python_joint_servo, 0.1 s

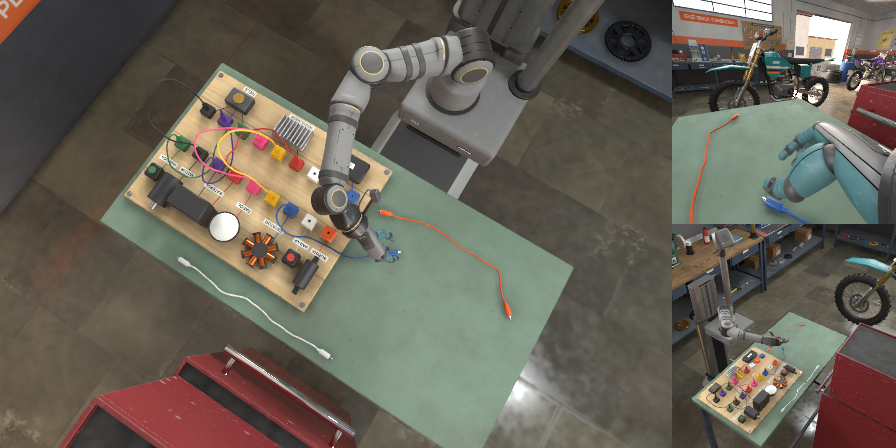R joints 50 80 83 74 -27 65 -19, 535 86 83, -46 49 -74, 73 68 0, 16, tips 13 19 104, 13 60 105, 5 37 62. Torso joints 531. Base. Camera 787 75 1159, -20 -12 -97, -53 85 0
arm.servo_j([0.874, 1.401, 1.447, 1.288, -0.467, 1.140, -0.340])
arm.gripper.move(0.016)
arm.move_thumb(0.013, 0.019, 0.104)
arm.move_index(0.013, 0.060, 0.105)
arm.move_middle(0.005, 0.037, 0.062)
torso.move(0.531)
base.move(0.000, 0.000, 0.000)

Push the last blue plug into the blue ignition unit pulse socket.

arm.servo_j([0.873, 1.484, 1.393, 1.283, -0.474, 1.096, -0.388])
arm.gripper.move(0.017)
